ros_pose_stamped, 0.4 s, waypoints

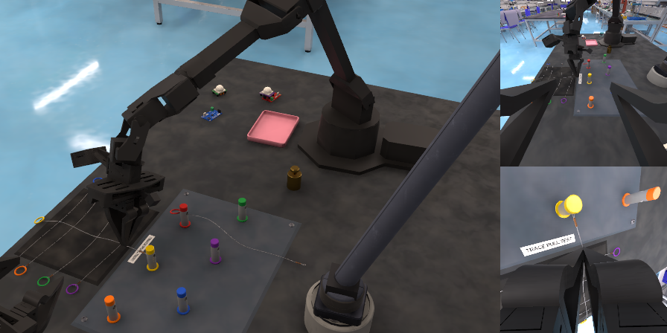R 367 -19 44, 4 42 -91, 19 89 42, 0. L 357 183 180, -9 -93 -34, -99 12 -6, 66. Camera -17 511 677, 23 -76 -61, -96 -30 0
right_pose: {position: {x: 0.3669, y: -0.0192, z: 0.0439}, orientation: {x: 0.101, y: 0.971, z: 0.216, w: 0.001}}
right_gripper: {position: 0.0000}
left_pose: {position: {x: 0.3574, y: 0.1829, z: 0.1798}, orientation: {x: 0.531, y: -0.625, z: 0.399, w: 0.411}}
left_gripper: {position: 0.0660}

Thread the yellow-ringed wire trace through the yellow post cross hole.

right_pose: {position: {x: 0.3670, y: -0.0191, z: 0.0439}, orientation: {x: 0.101, y: 0.971, z: 0.216, w: 0.001}}
left_pose: {position: {x: 0.3573, y: 0.1829, z: 0.1798}, orientation: {x: 0.531, y: -0.626, z: 0.399, w: 0.410}}
